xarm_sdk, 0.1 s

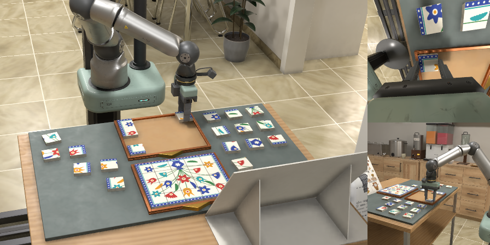R 478 169 42, 0 0 -100, 100 1 0, 48. Base. Camera 2057 -371 1069, -80 27 -54, 30 95 5
arm.set_servo_cartesian([478.0, 169.4, 42.0, -179.8, 0.1, 90.3])
arm.set_gripper_position(372)
base.move(0.0, 0.0, 0.0)

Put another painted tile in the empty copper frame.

arm.set_servo_cartesian([476.4, 170.6, 38.0, -179.7, 0.1, 90.3])
arm.set_gripper_position(294)
